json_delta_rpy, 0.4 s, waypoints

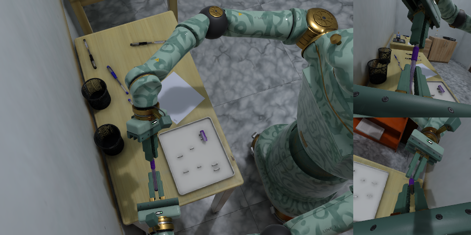R 681 -6 250, 12 64 -75, 75 44 50, 10. L 689 42 200, -9 -99 -7, -99 10 -5, 10. Base. Camera 654 273 1160, -7 -37 -92, -97 25 -3

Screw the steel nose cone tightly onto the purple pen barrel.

{"right": {"position": {"x": 0.8, "y": 0.5, "z": 1.7}, "rotation": {"roll": -9.5, "pitch": 34.2, "yaw": -47.8}, "grip": 0.00}, "left": {"position": {"x": 0.2, "y": 0.6, "z": -0.3}, "rotation": {"roll": -0.1, "pitch": 0.1, "yaw": 0.1}, "grip": 0.00}}
